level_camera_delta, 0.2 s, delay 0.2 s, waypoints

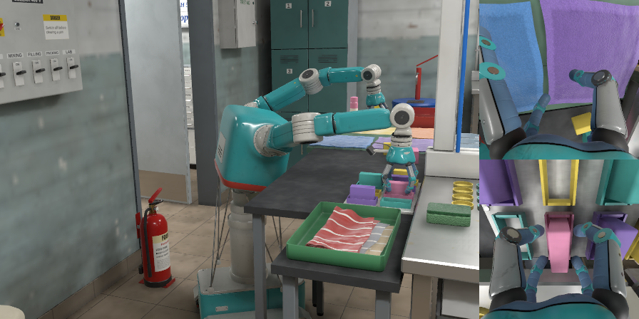R 462 463 1486, 0 100 0, 93 0 37, 60, tips 0 -36 123, 36 0 123, 0 37 123, -36 0 123. L 604 399 2285, 19 98 7, 92 -21 33, 43, tips 0 28 123, 97 0 108, 0 -29 123, -96 0 108. Base. Camera 509, -1 24 97, 100 3 0

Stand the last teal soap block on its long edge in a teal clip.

R500500500500500500501t500498500i501500500m500500500r499500500 L500500500500500501499t500500500i501500500m500500500r500500500 B501500500
